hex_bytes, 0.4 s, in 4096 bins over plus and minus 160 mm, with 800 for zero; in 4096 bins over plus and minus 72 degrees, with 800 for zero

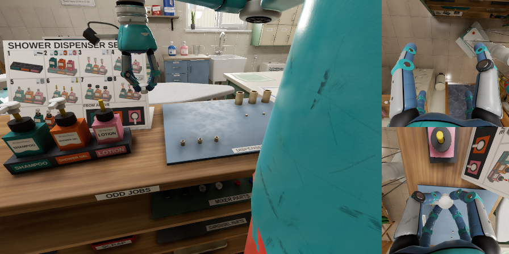R -119 106 381, 0 100 0, 49 0 87, 25, tips 0 -20 123, 20 0 122, 0 18 123, -18 0 123. L -456 -46 -142, 0 100 0, 53 0 85, 126, tips 0 73 123, 73 0 123, 0 -73 123, -73 0 123. Base. Head -58 31. Camera 277, 0 52 86, 100 0 0

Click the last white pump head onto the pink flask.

AD94B57817FF7FB7EEEC580080080080080080080D7FE7FE8008008008047FF802800800800000800800800800800800800800800800800800800800800800800
